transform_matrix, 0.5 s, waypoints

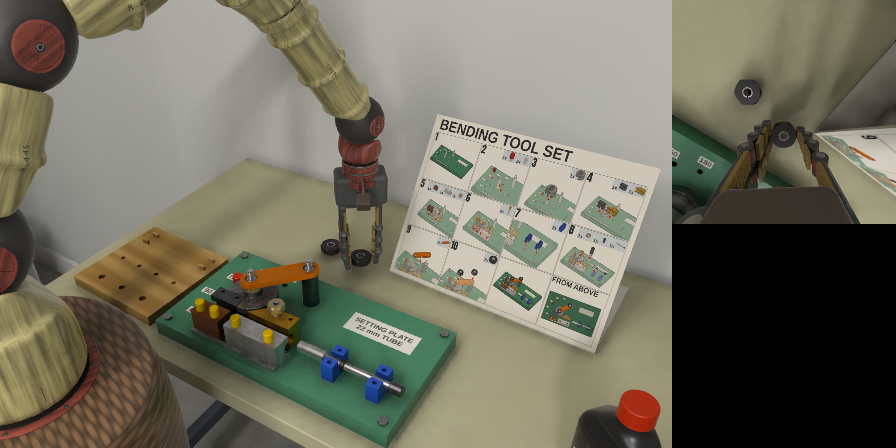R 645 67 42, 0 0 -100, 81 -58 0, 39. Base. Camera -3 -655 754, 53 65 -55, 76 -65 -3
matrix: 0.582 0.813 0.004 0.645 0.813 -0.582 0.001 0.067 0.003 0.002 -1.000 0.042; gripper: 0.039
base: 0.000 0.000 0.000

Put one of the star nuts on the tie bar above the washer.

matrix: 0.042 0.999 -0.002 0.582 0.999 -0.042 -0.005 0.070 -0.005 -0.002 -1.000 0.135; gripper: 0.031
